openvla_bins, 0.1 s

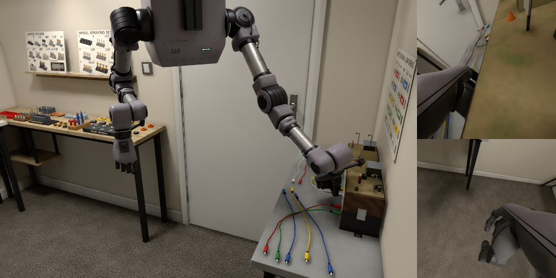R -308 114 1159, -20 67 72, 37 73 -58, 10, tips 15 29 108, 22 64 109, 5 44 74, -11 40 66, -27 38 60. L 478 213 1133, 23 94 24, 11 22 -97, 0, tips 12 -40 108, 21 -53 111, 5 -45 63, -12 -43 56, -28 -40 51. Base. Camera 646, -3 -93 -35

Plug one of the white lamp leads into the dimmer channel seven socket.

128 128 128 128 128 128 27 128 128 128 128 128 128 128 128 128 128 128 128 128 128 128 125 129 130 129 127 129 0 128 131 129 128 124 130 128 129 130 128 129 130 128 129 130 128 128 128
